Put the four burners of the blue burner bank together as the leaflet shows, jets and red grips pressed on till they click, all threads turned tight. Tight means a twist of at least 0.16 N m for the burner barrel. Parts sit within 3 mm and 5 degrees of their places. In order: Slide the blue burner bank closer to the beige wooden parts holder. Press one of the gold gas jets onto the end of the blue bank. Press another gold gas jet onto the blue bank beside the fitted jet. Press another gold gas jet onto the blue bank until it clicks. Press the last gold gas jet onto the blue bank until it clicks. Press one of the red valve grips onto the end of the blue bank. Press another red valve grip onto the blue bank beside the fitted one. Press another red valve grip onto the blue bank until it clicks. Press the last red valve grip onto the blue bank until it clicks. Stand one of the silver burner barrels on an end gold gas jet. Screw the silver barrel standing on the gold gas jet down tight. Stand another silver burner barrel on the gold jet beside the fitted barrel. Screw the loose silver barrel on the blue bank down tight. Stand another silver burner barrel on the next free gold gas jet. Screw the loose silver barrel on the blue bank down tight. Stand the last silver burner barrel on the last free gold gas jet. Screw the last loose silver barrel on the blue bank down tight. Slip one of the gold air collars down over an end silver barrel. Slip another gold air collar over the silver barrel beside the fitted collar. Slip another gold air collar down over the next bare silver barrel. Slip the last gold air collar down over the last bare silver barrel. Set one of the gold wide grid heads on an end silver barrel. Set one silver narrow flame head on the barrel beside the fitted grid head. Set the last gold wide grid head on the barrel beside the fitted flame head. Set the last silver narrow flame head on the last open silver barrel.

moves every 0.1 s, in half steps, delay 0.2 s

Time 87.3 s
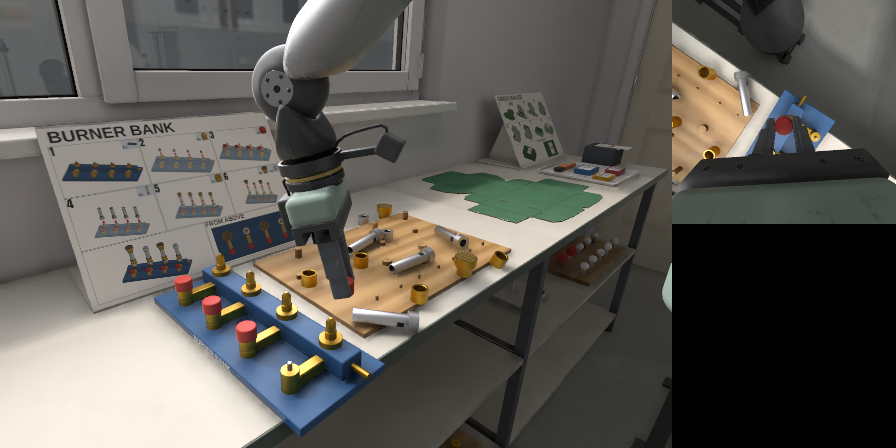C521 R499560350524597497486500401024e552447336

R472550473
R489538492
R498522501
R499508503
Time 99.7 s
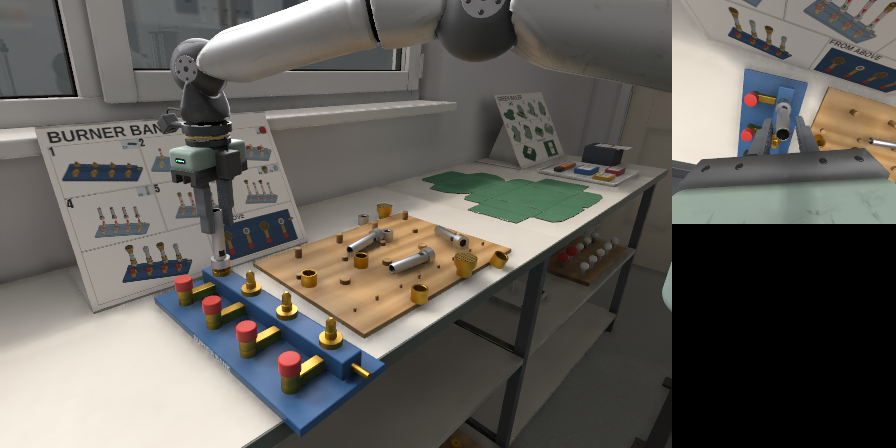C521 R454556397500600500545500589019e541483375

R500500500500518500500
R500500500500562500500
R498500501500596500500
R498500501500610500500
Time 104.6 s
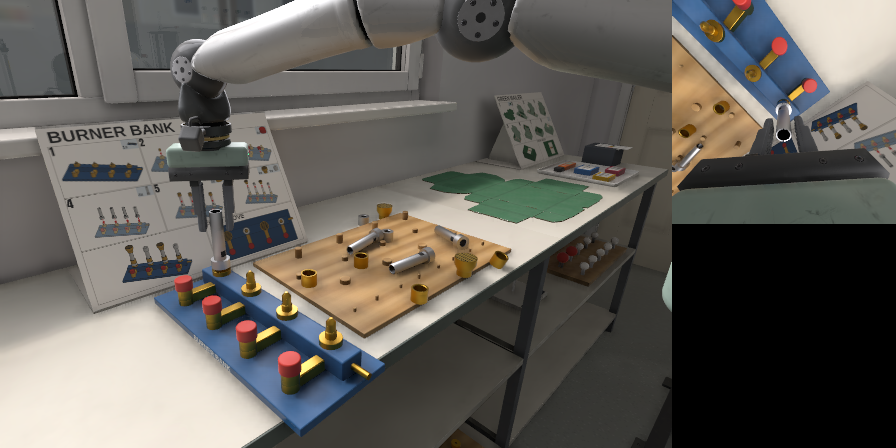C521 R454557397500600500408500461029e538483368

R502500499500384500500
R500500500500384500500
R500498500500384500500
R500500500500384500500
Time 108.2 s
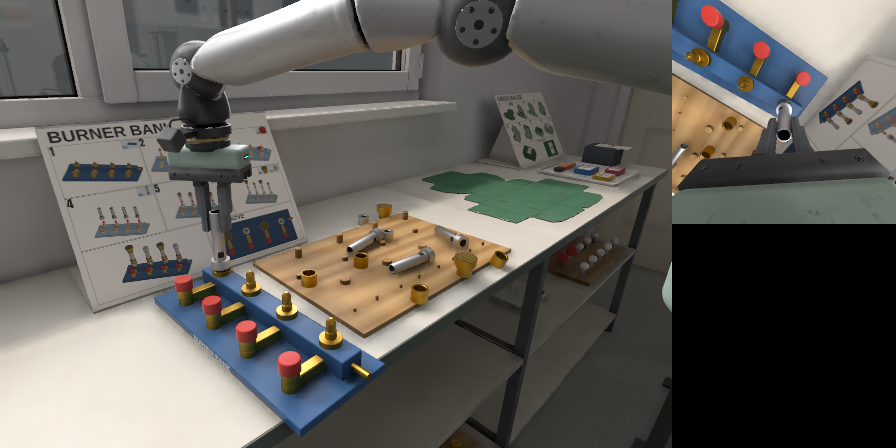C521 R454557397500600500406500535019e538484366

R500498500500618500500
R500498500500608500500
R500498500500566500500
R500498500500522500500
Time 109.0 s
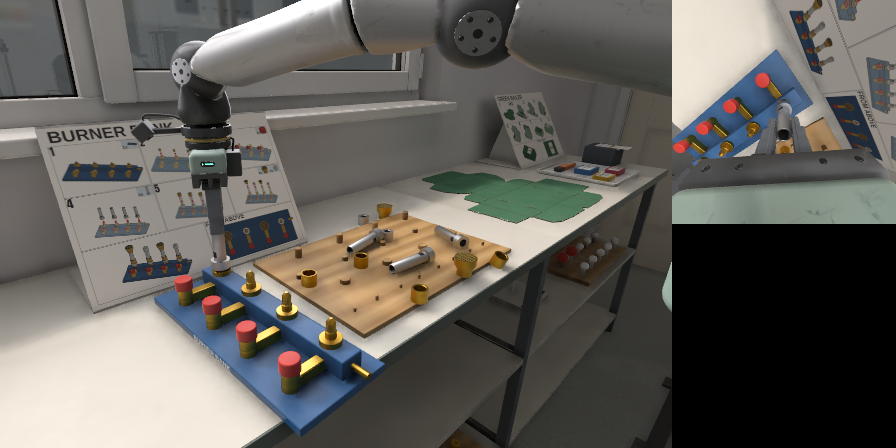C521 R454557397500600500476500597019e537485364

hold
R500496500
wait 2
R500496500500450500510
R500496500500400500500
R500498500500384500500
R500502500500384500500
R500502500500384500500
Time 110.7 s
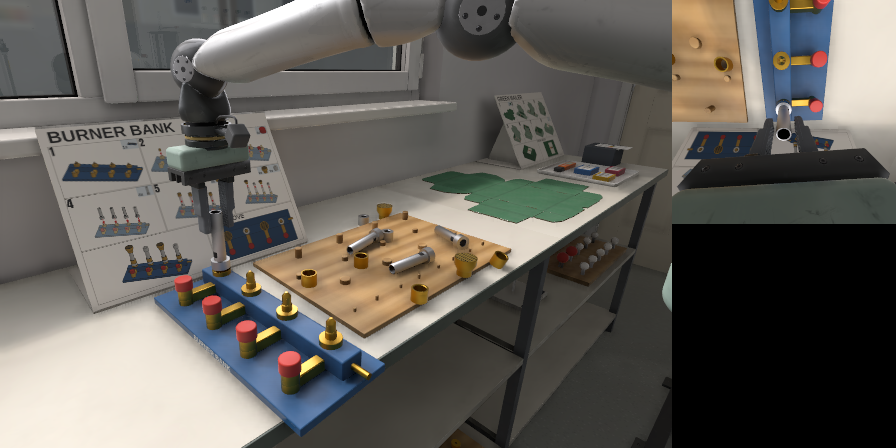C521 R454557397500600500452500412029e539483369

R500498500500384500500
R500500500500384500500
R500500500500382500500
R500500500500384500500
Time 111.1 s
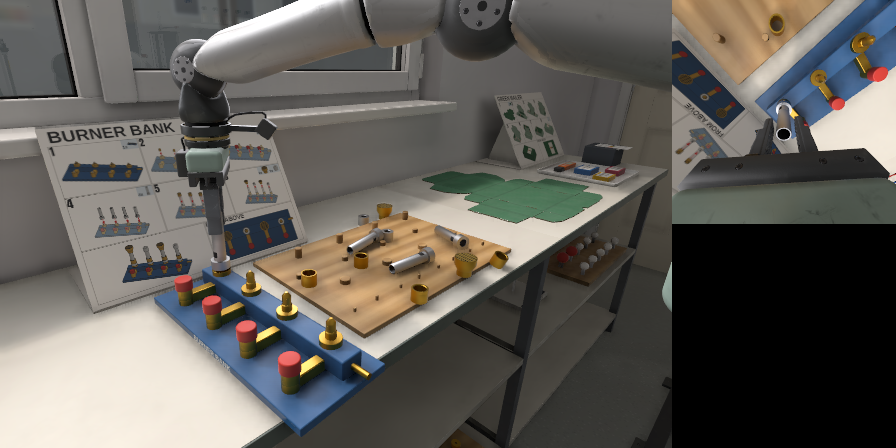C521 R454557397500600500538500408029e540482371

R500500500500384500500
R500500500500384500500
R500500500500384500500
R500500500500384500500
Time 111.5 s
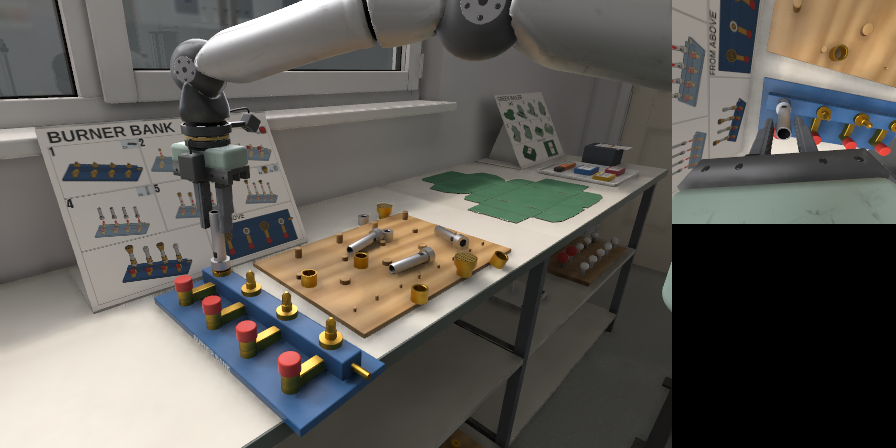C521 R454557397500600500596500473029e540483373

R500500500500392500471
R500500500500434500500
R498500501500476500500
hold
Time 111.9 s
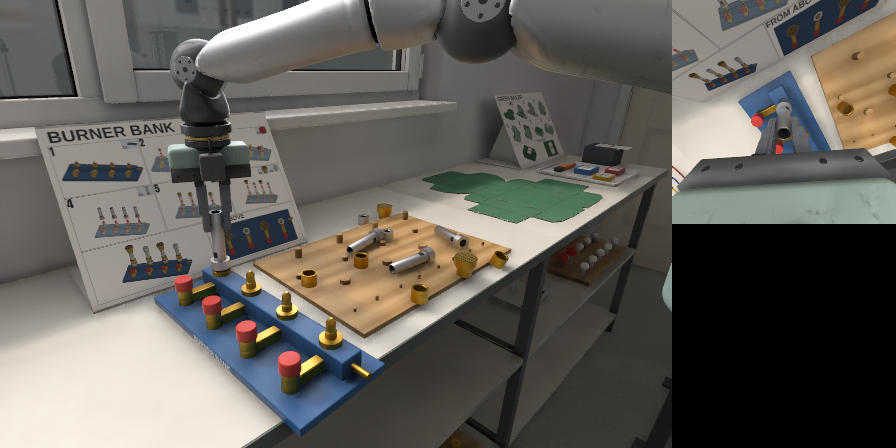C521 R454557397500600500590500544019e541483375

R498500501500510500500
R500500500500552500500
R500500500500594500500
R500500500500614500500
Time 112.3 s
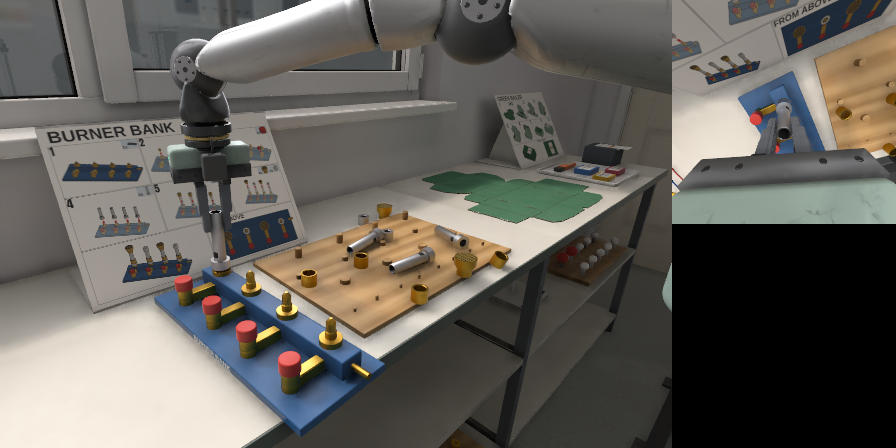C521 R454557397500600500595500530019e541483375

R500500500500618500500
R500500500500616500500
R500500500500616500500
R500500500500616500500
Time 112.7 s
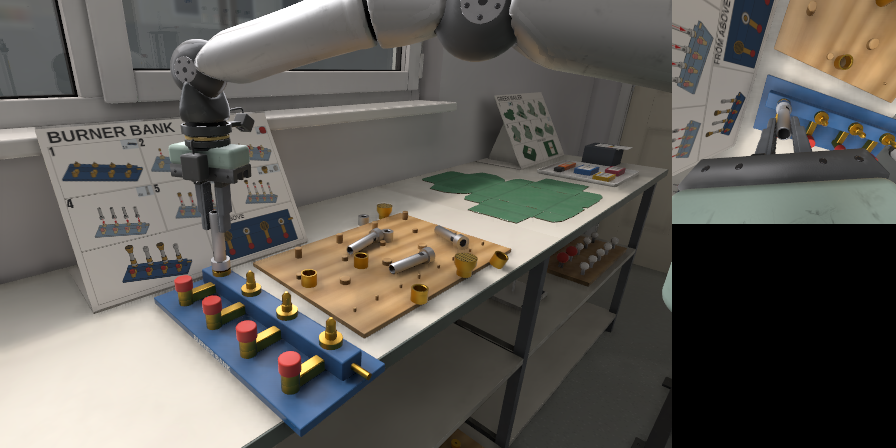C521 R454557397500600500584500445019e540482373

R500500500500616500500
R500500500500616500500
R500500500500618500500
R502500499500616500500
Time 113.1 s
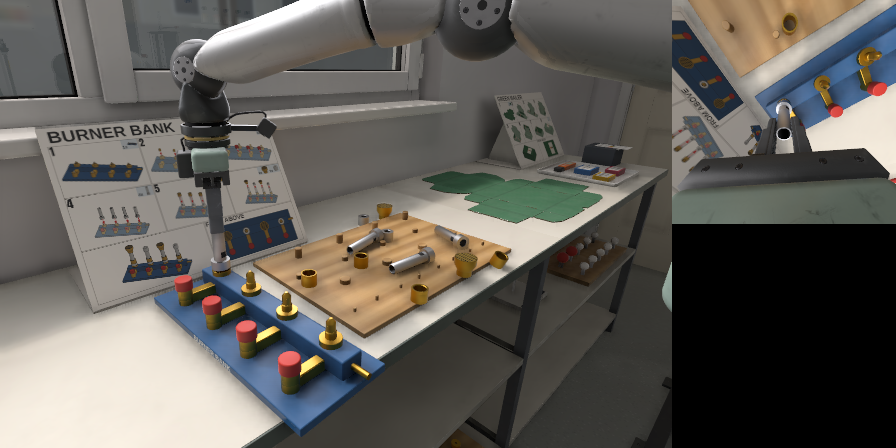C521 R454557397500600500510500400019e539483371

R502500499500616500500
R502500499500618500500
R502500499500618500500
R502500499500616500500
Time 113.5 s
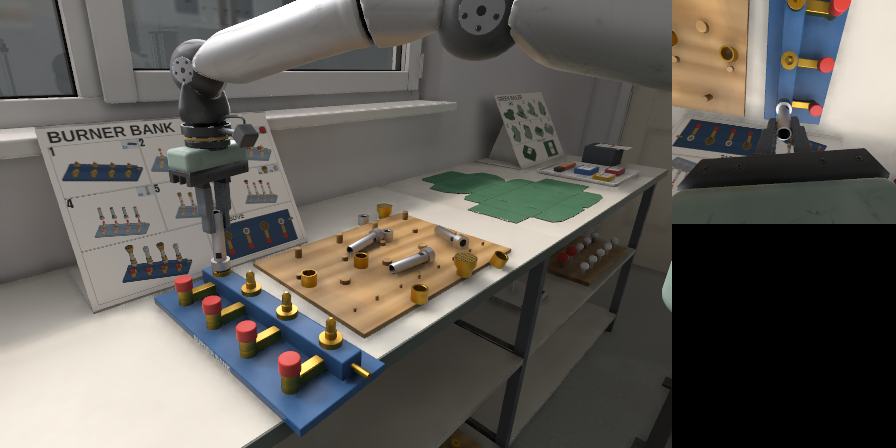C521 R454557397500600500428500431019e539483368

R499500498500616500500
R499500498498616501500
R499500498498616501500
R499500498500616500500
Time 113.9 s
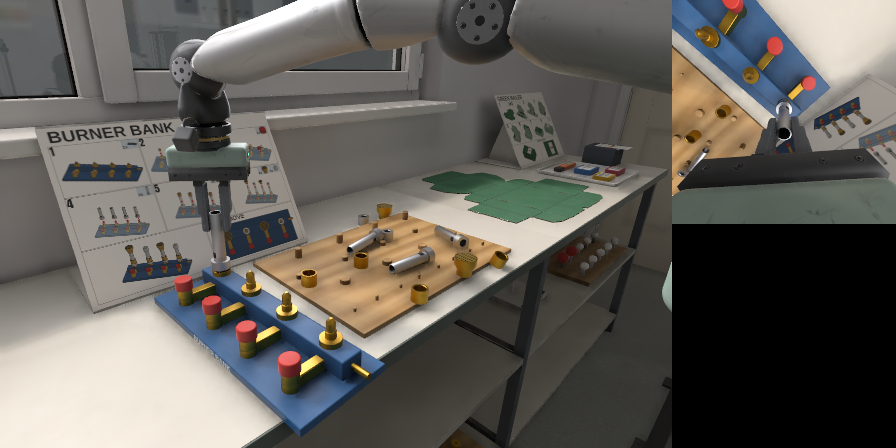C521 R454557397500600500401500513019e538484367

R499500498500616500500
R499500498500616500500
R499500498500616500500
R499500498500618500500
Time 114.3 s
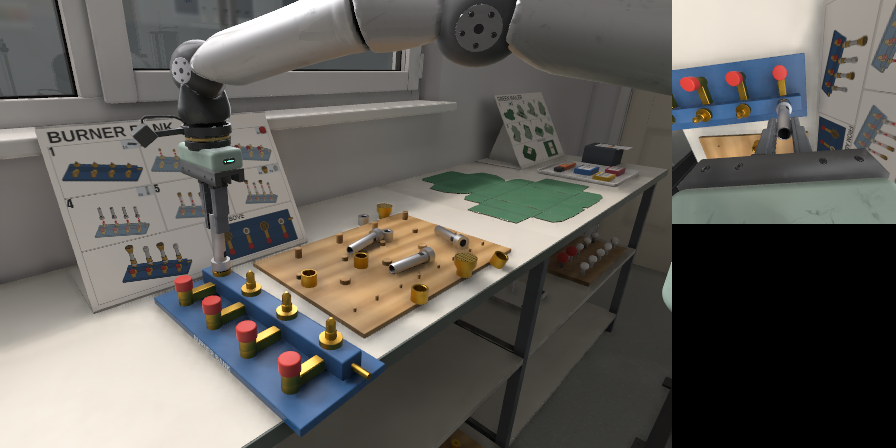C521 R454557397500600500448500585019e538484365

R499500498500610500500
R498500501500566500500
R498500501500522500500
hold
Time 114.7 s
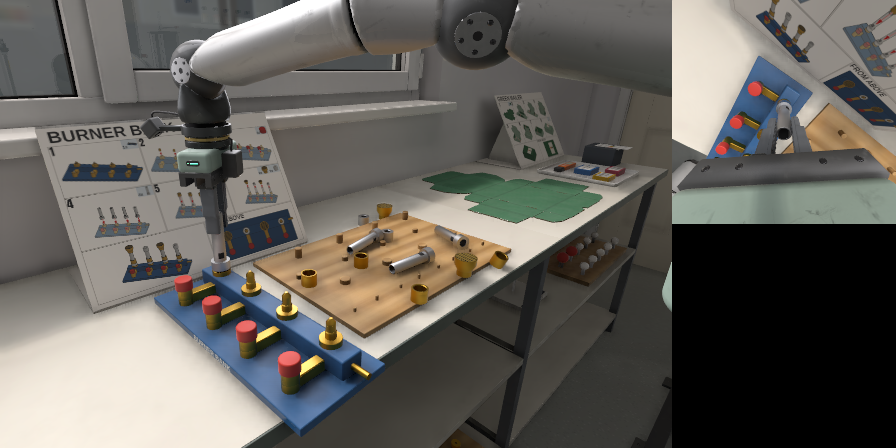C521 R454557397500600500519500598019e537485364

hold
R500500500500500500500
hold
hold
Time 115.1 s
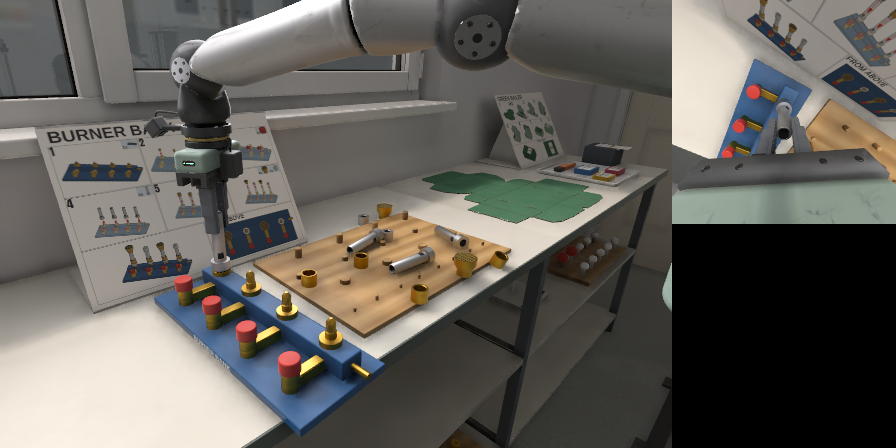C521 R454557397500600500521500598019e537485364

hold
R498500501500448500510
R498500501500398500500
R500500500500384500500
R500500500500384500500
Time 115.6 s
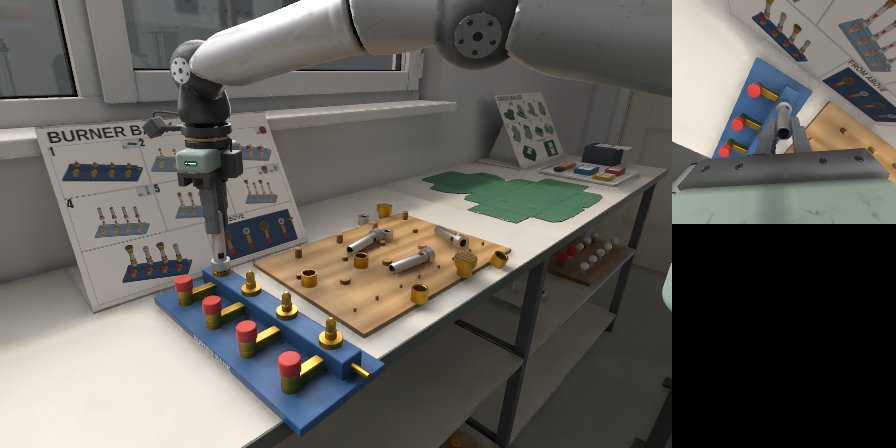C521 R454557397500600500494500600029e537485364

R500500500500384500500
R500502500500384500500
R502500499500384500500
R500500500500384500500
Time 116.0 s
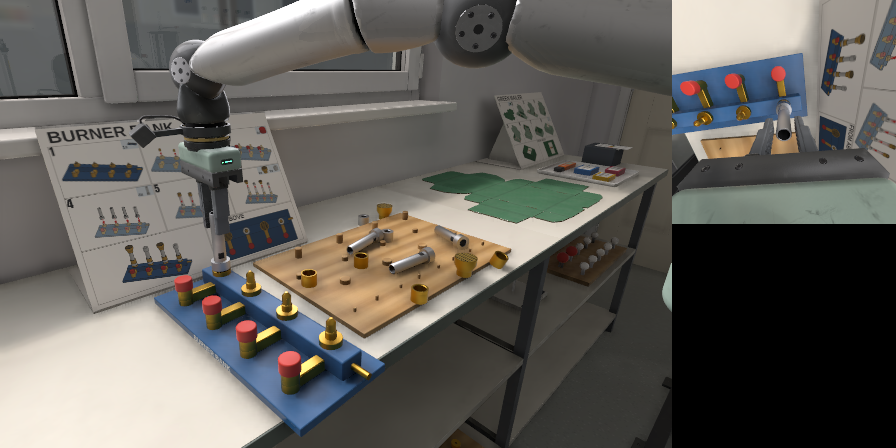C521 R454557397500600500418500558029e538484366

R500500500500384500500
R500500500500384500500
R500500500500382500500
R500500500499384498500
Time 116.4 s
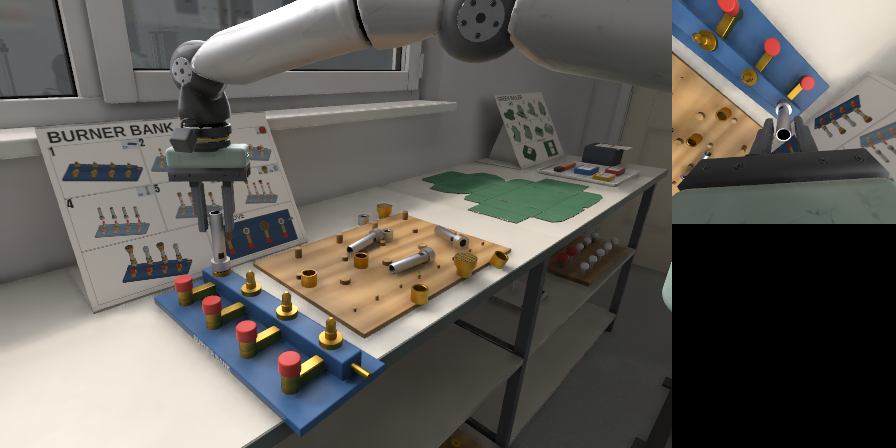C521 R454557397500600500404500472029e539483368

R500500500499384498500
R501500502500384500500
R502500499500384500500
R499500498500384500500
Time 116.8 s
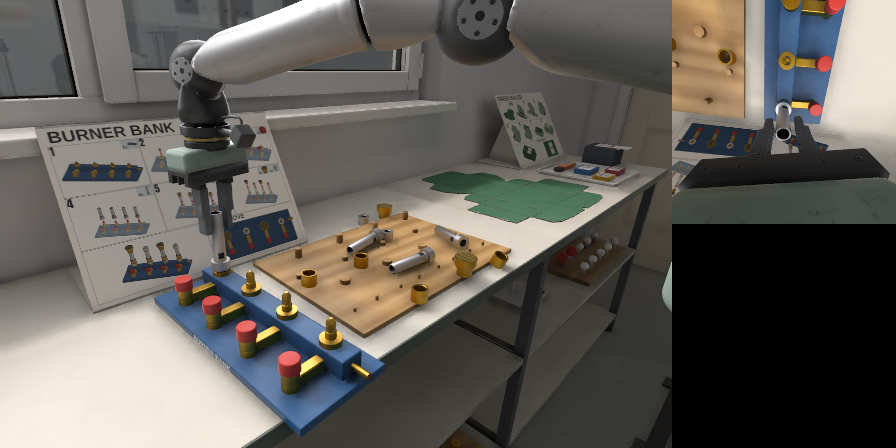C521 R454557397500600500462500407029e539483370

R500500500500384500500
R501500502500384500500
R500500500500382500500
R499500498500384500500
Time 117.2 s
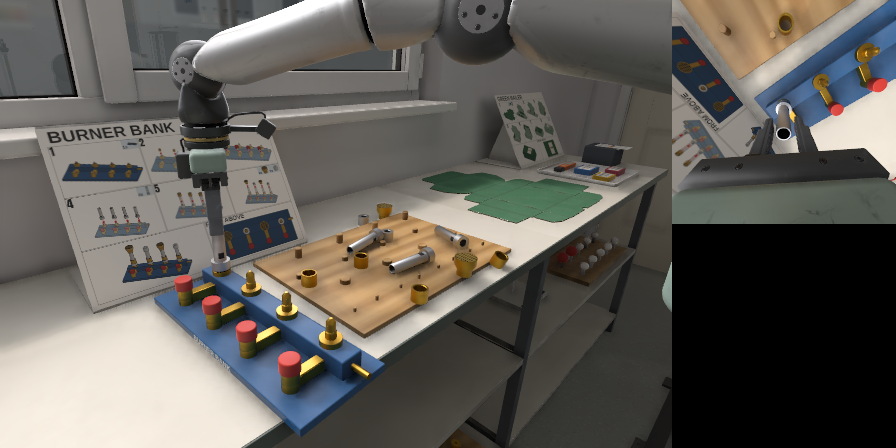C521 R454557397500600500548500413029e540483372

R500500500500384500500
R501500502500384500500
R500500500500384500500
R499500498500392500471
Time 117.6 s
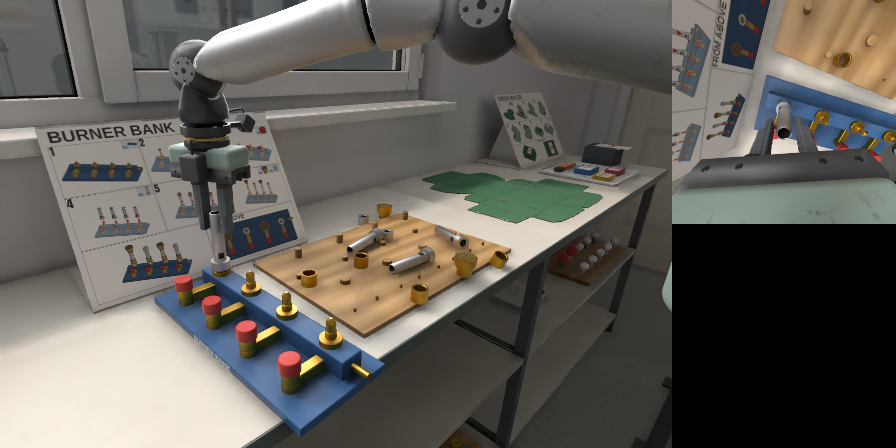C521 R454557397500600500599500484029e540484374

R500500500500434500500
R501500502500478500500
hold
R498500501500508500500
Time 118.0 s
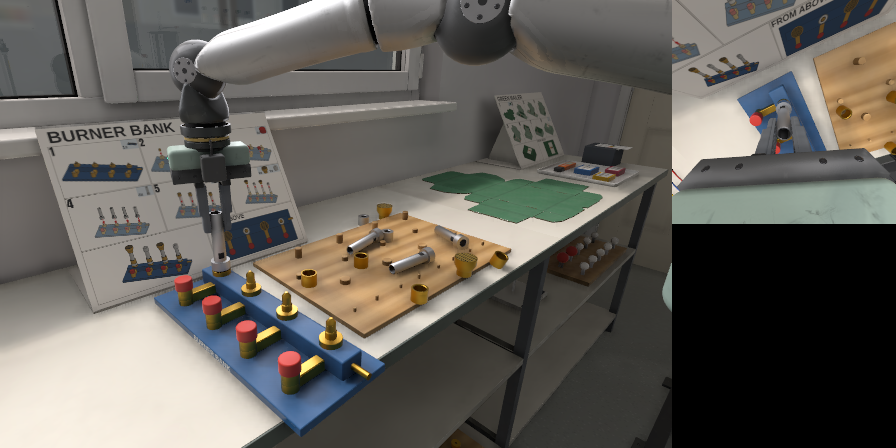C521 R454557397500600500589500545019e541483375

R498500501500550500500
R500500500500594500500
R500500500500614500500
R500500500500618500500
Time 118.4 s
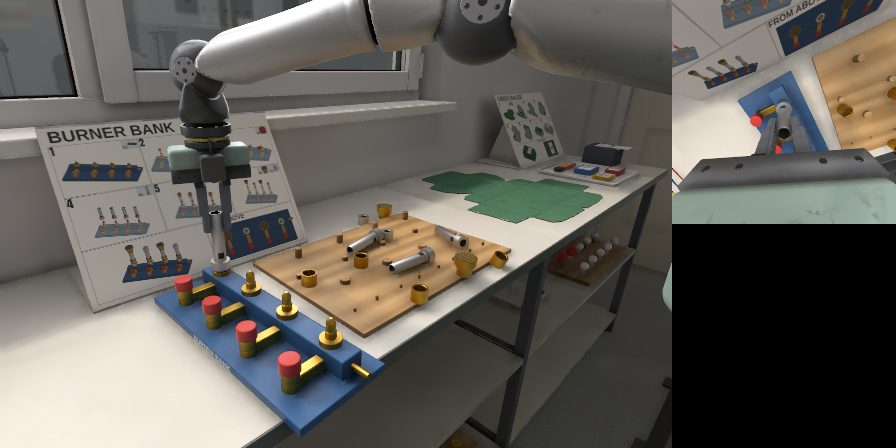C521 R454557397500600500598500521019e540483374

R500500500500618500500
R500500500500616500500
R500500500500616500500
R500500500500616500500
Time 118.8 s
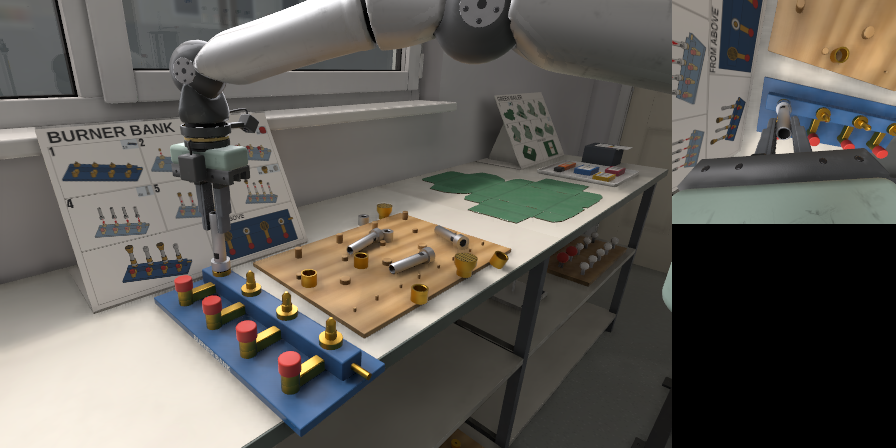C521 R454557397500600500577500436019e540483372

R500500500500616500500
R500500500500618500500
R500500500500616500500
R502500499500616500500
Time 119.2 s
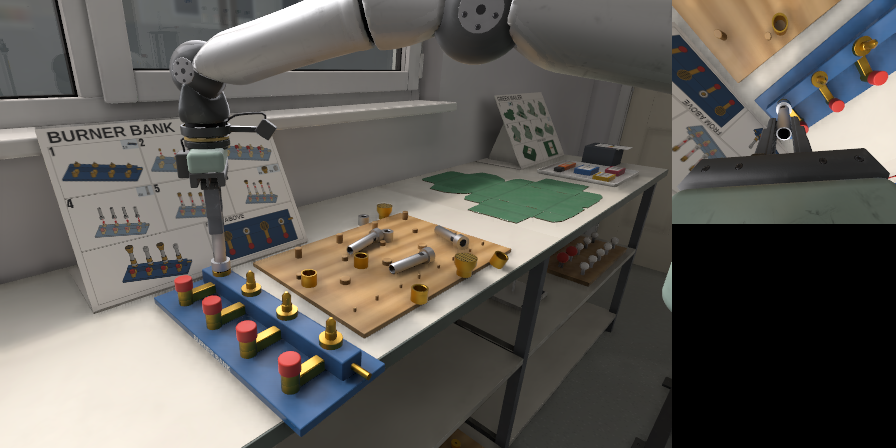C521 R454557397500600500498500400019e539483370

R502500499500616500500
R502500499500616500500
R502500499500616500500
R499500498500618500500
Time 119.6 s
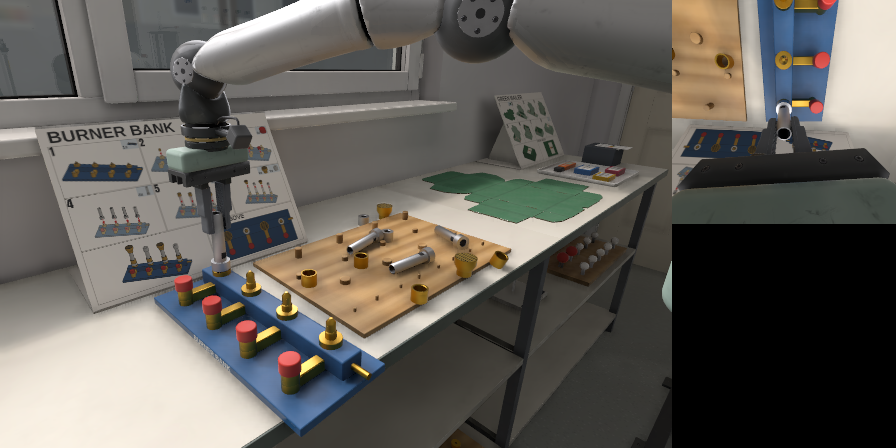C521 R454557397500600500421500439019e539483368

R499500498500618500500
R499500498500616500500
R499500498500616500500
R499500498500616500500
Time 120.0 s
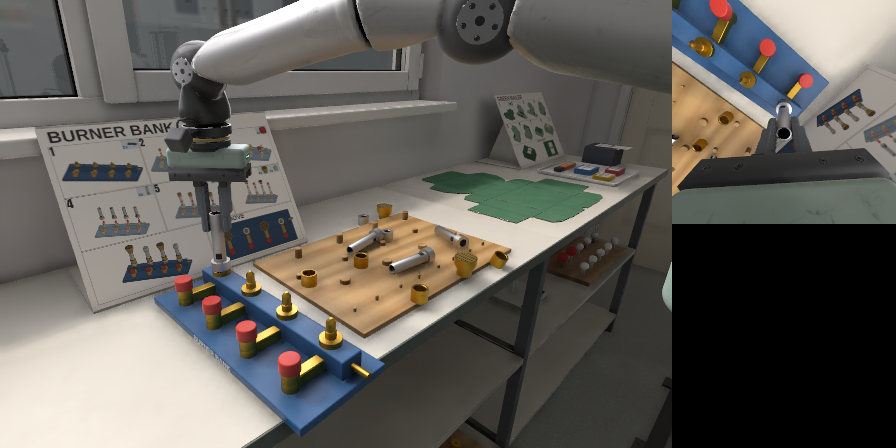C521 R454557397500600500403500524019e538484366

R499500498500616500500
R499500498500608500500
R499500498500568500500
hold
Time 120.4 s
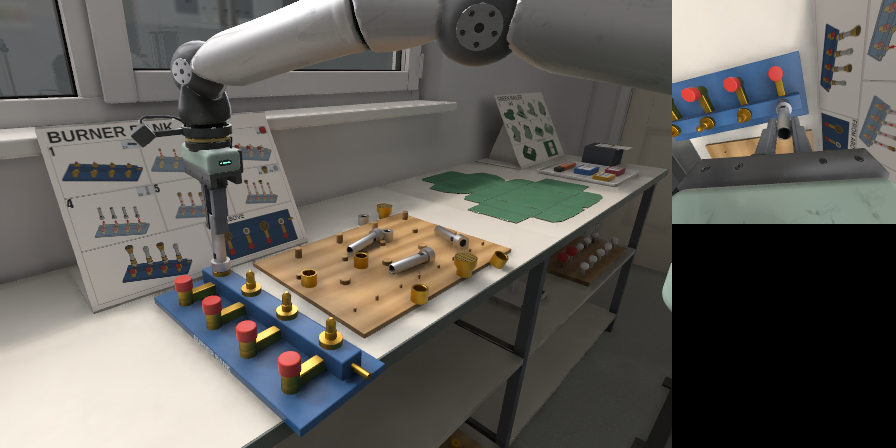C521 R454557397500600500457500590019e538484365

hold
hold
R499500498500450500510
R499500498500400500500
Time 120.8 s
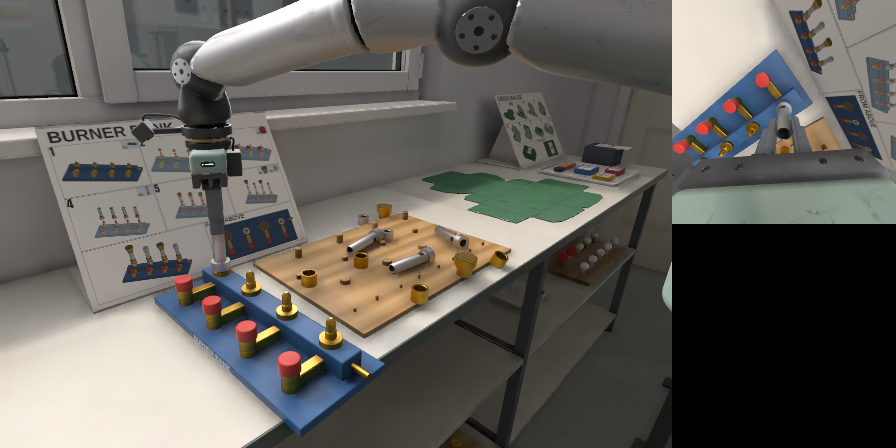C521 R454557397500600500476500597019e537484364

R500500500500384500500
R501502502500382500500
R501502502500382500500
R500500500500384500500
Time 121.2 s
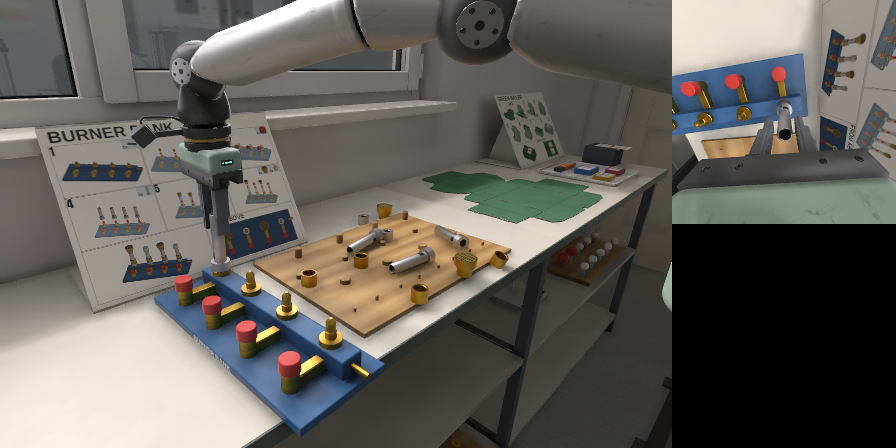C521 R454557397500600500418500558029e538483366

R500498500500384500500
R500500500500384500500
R501500502500384500500
R500500500500384500500
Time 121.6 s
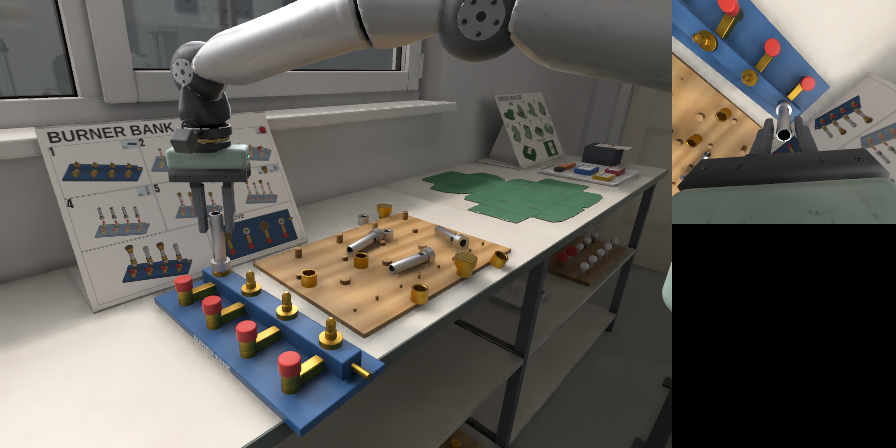C521 R454557397500600500404500472029e539483368

R500500500502384499500
R500500500502384499500
R500500500500382500500
R500500500500382500500
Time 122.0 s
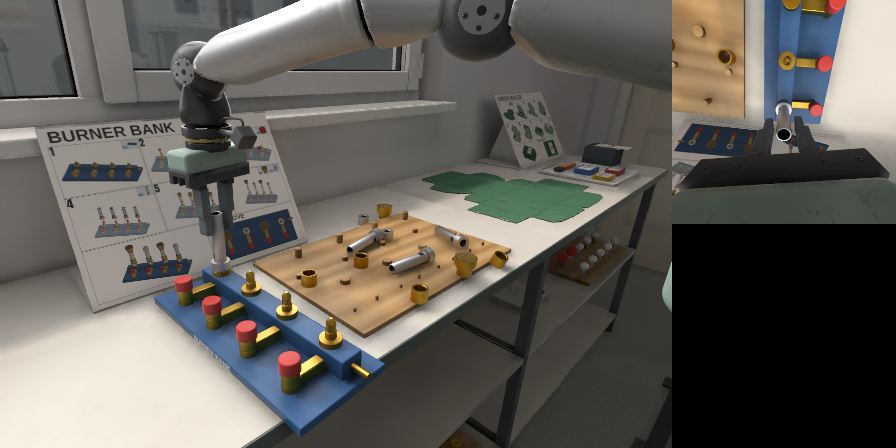C521 R454557397500600500462500408029e539483370

R500500500500384500500
R500500500500384500500
R500500500500384500500
R500500500502384499500
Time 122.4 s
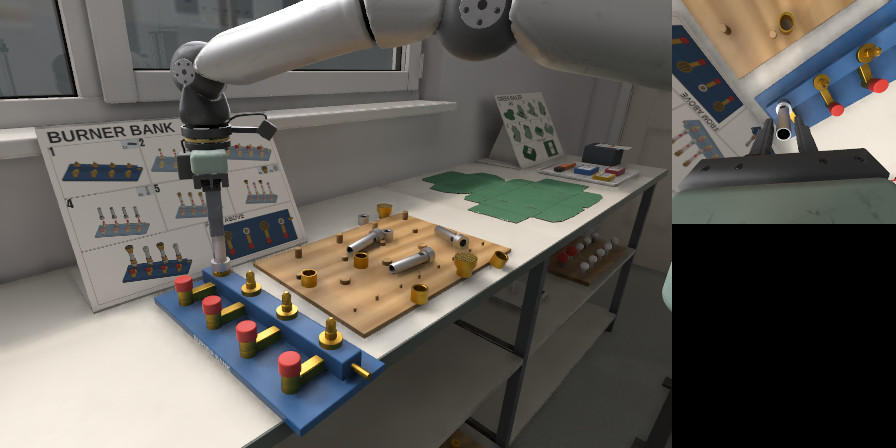C521 R454557397500600500549500413029e540483372

R500500500502384499500
R500500500500384500500
R500500500500384500500
R500500500500392500471
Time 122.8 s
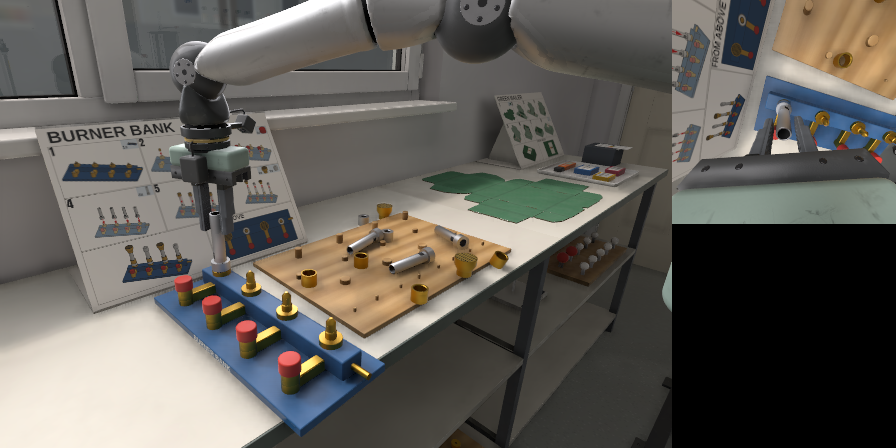C521 R454557397500600500599500483029e540483374

R500500500500432500500
hold
hold
R498500501500508500500
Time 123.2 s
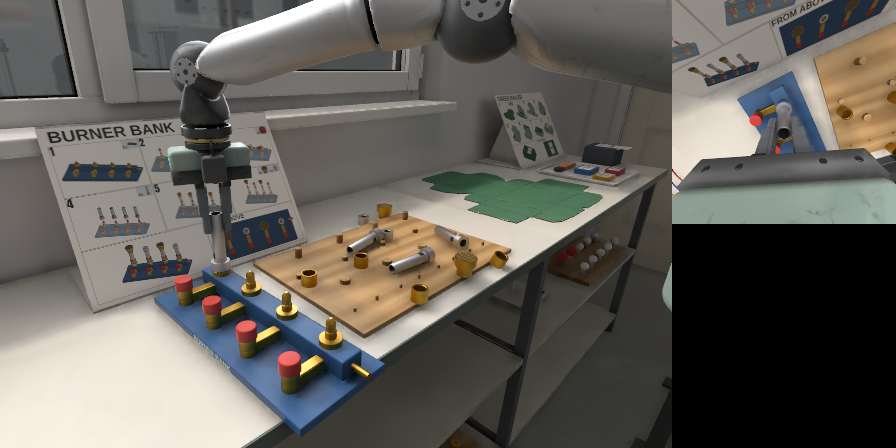C521 R454557397500600500589500545019e541483375

R498500501500550500500
R498500501500594500500
R498500501500612500500
R500500500500616500500
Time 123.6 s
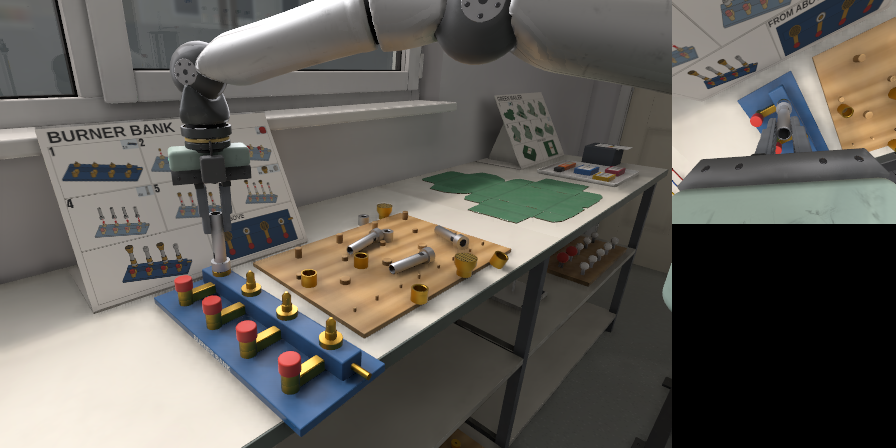C521 R454557397500600500598500521019e540483374

R501500502500618500500
R501500502500616500500
R501500502500614500500
R500500500500616500500
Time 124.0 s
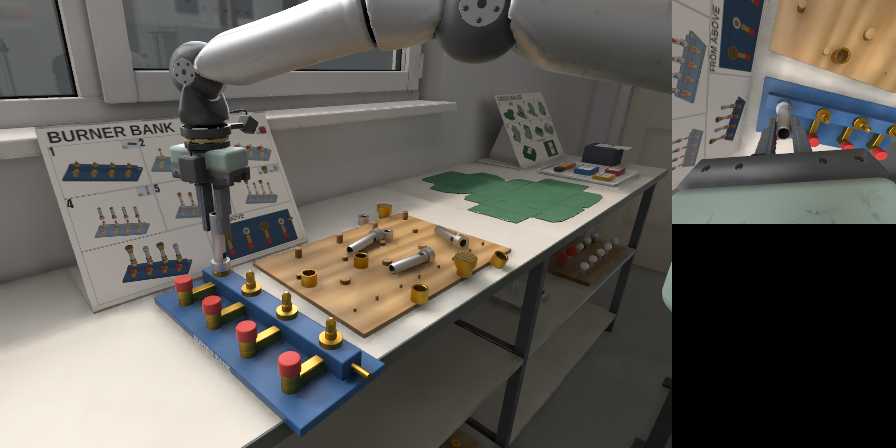C521 R454557397500600500578500437019e540483372

R500500500500616500500
R502500499500616500500
R502500499500614500500
R502500499500614500500
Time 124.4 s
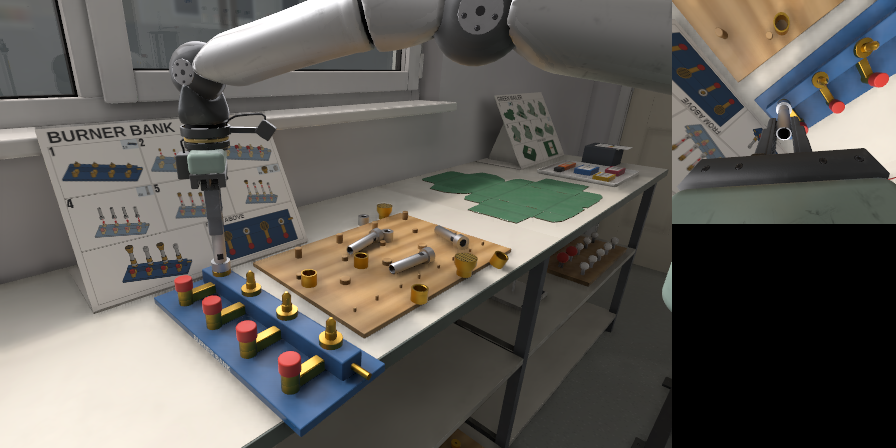C521 R454557397500600500501500400019e539484371

R502500499500616500500
R502500499500616500500
R502500499500614500500
R501500497500614500500
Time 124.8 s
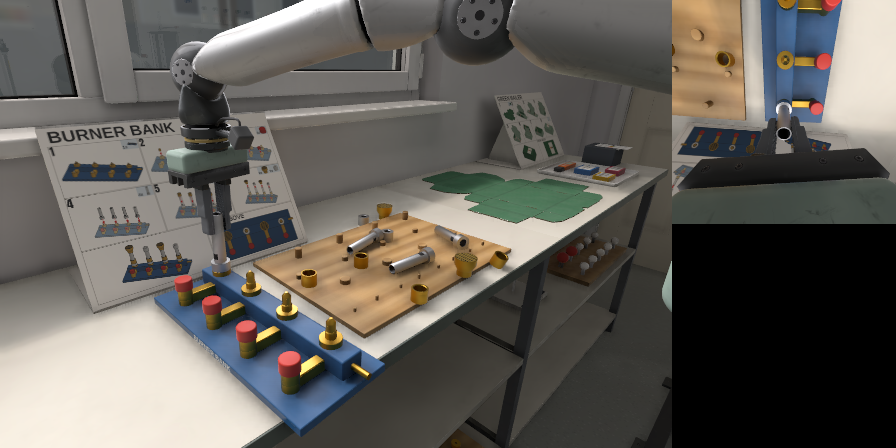C521 R454557397500600500423500436019e539484369

R501500497500616500500
R499500498500616500500
R499500498500614500500
R499500498500614500500
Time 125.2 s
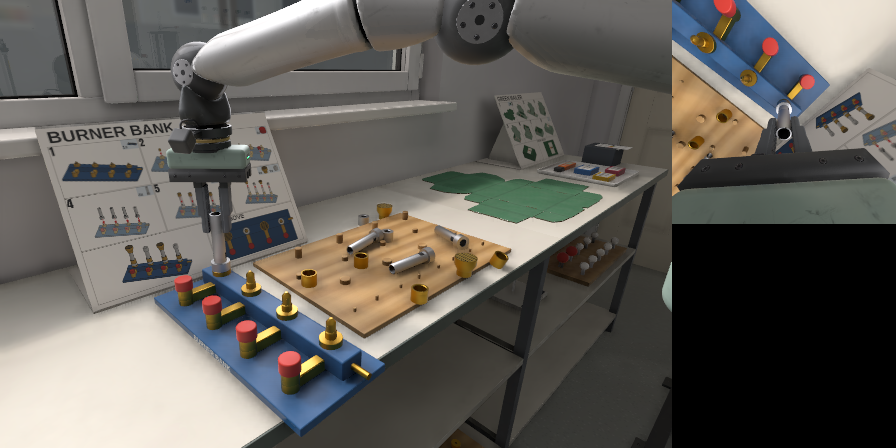C521 R454558397500600500402500520019e538484367

R499500498500616500500
R499500498500616500500
R499500498500616500500
R500500500500610500500
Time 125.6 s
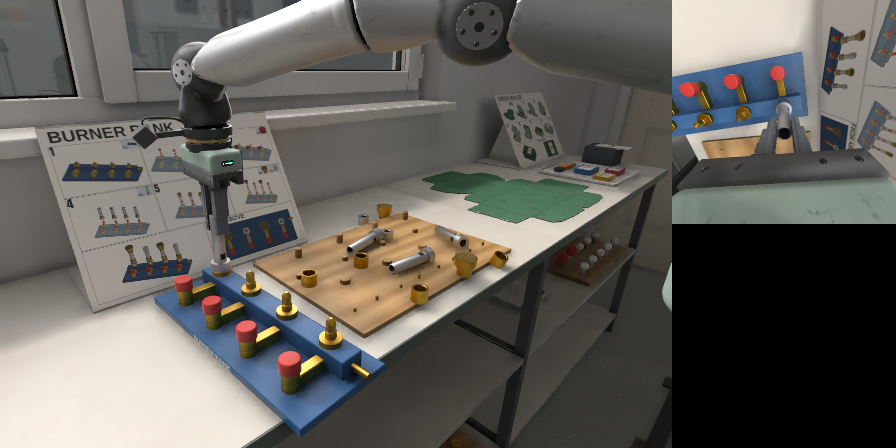C521 R454558397500600500453500588020e538484365

R500500500500568500500
R500500500500524500500
hold
hold
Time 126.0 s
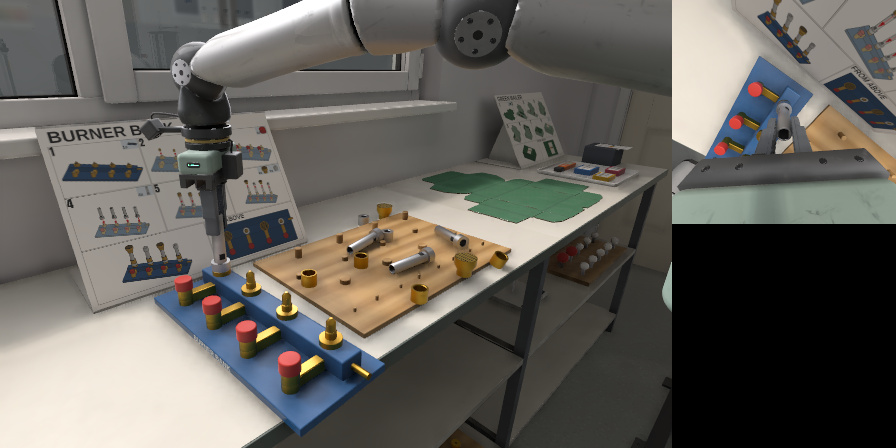C521 R454558397500600500513500599019e537485364

R502500499500502500513
hold
hold
hold
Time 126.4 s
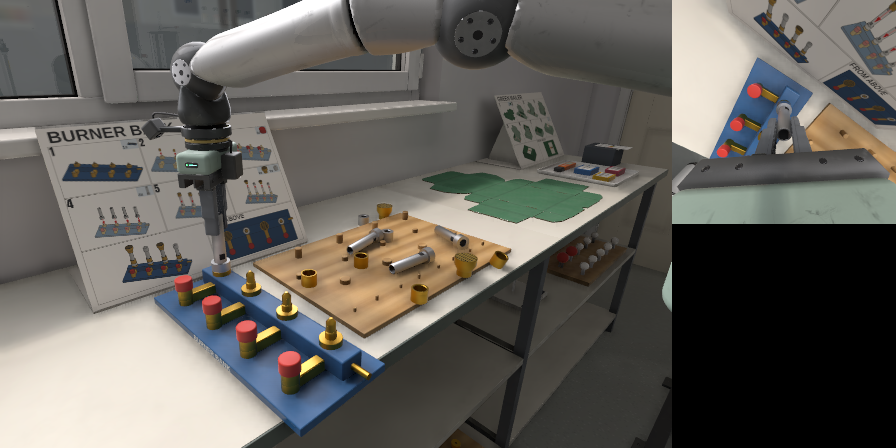C521 R454558397500600500514500599032e537484364

R498498501
R500482500
R504464503
R513436509500494496500
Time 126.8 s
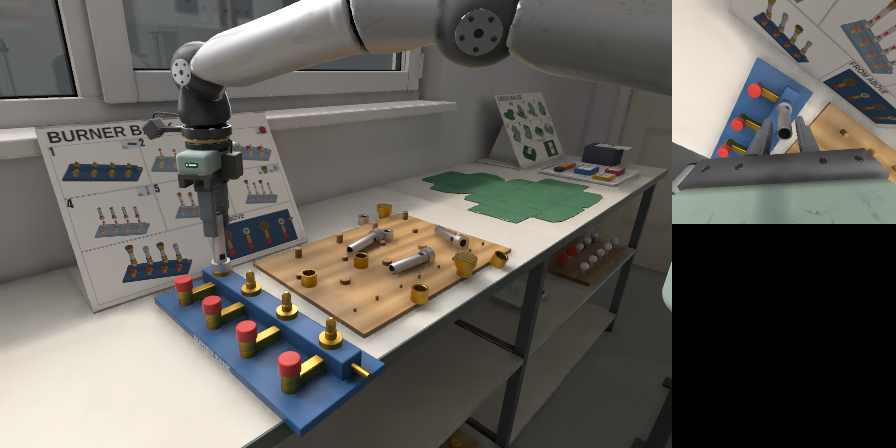C521 R454557397500600500514500599032e537484364

R530424521500484491503
R564442541499468485500
R594470557500456478500
R606492569501450475500
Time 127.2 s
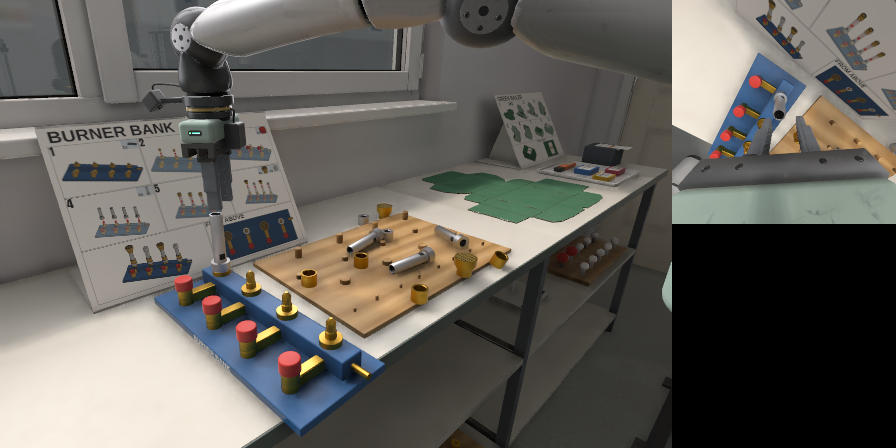C521 R459543401504600500505499600035e540474365

R608506573504448476500
R606518574508448474500
R603528573510448475500
R598540571512450479500
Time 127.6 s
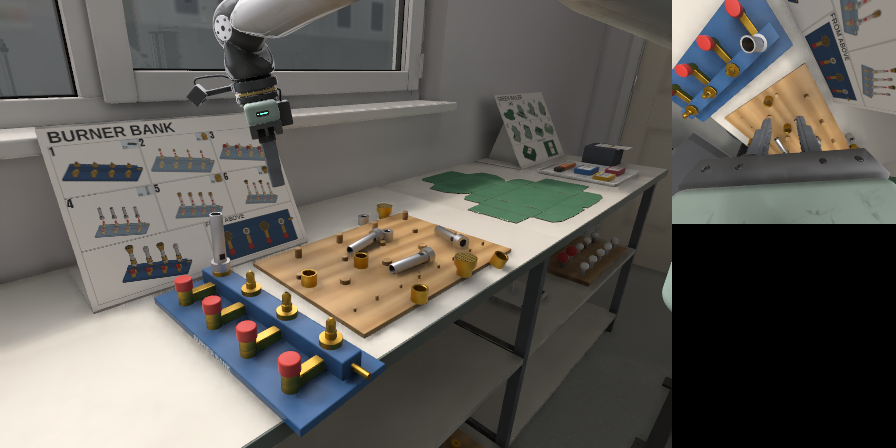C521 R483542416521598507467500595035e545462365

R593552569513454481500
R580570562514458482500
R565582549514466487500
R544582532509478491500
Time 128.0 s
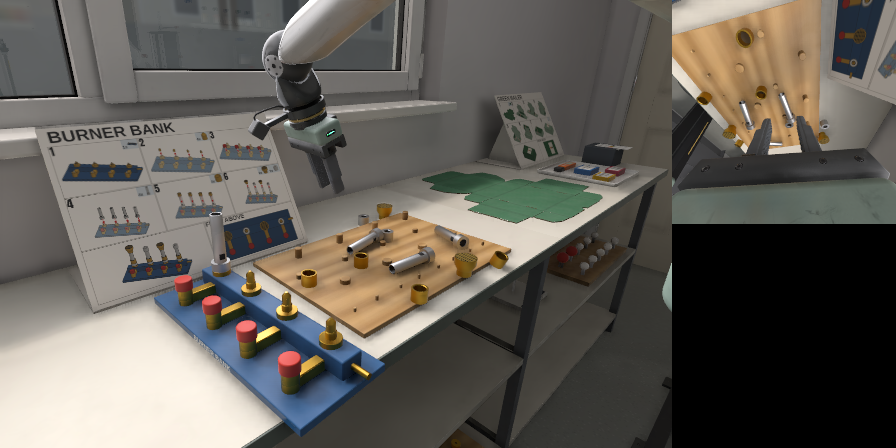C521 R504552431530592525435500576035e547458363

R525576519505488496500
R511558508502494499500
R503534501
R500514500
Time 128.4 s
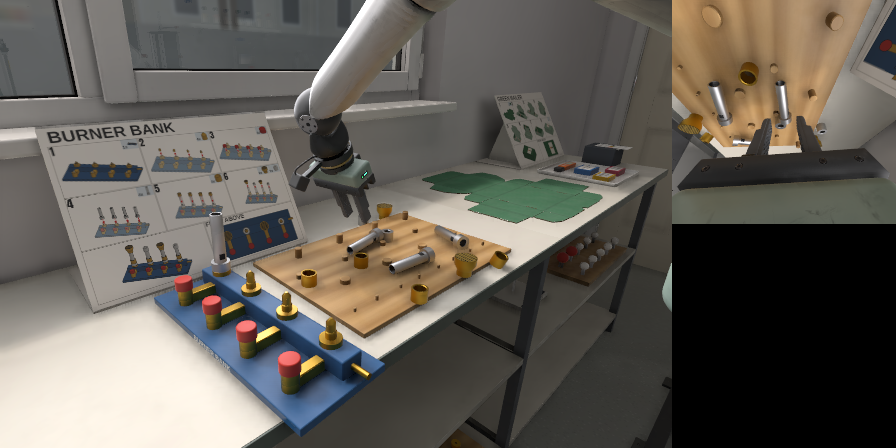C521 R513570438531588535425500566035e544465363

hold
hold
R500500500
hold
hold
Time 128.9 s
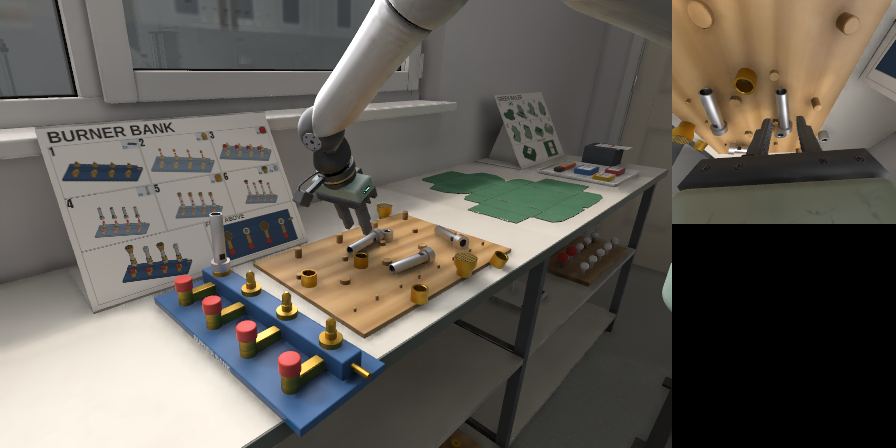C521 R513572438530589535424500565035e543466364

hold
hold
R500502500
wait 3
R500508500
R500518500
R500526500
